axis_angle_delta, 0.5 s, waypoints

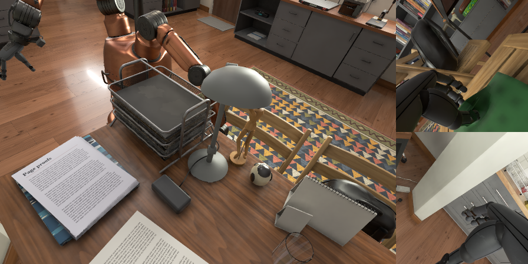R 598 69 894, 0 0 -100, 100 0 0, 81, tips 13 -10 103, 18 89 104, 3 90 105, -11 90 102. L 4 824 496, -1 34 -94, 4 -94 -34, 25, tips 13 -18 105, 17 -67 106, 3 -45 107, -10 -53 102. Camera 733 1039 1414, -58 -41 -70, -67 73 12

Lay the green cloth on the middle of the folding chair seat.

left position: 0.0 0.0 0.0; gripper: 5.4; thumb: 0.1 1.5 -0.1; index: 0.0 -1.5 -0.1; middle: 0.0 -2.7 -0.2; ring: 0.0 -1.8 0.0
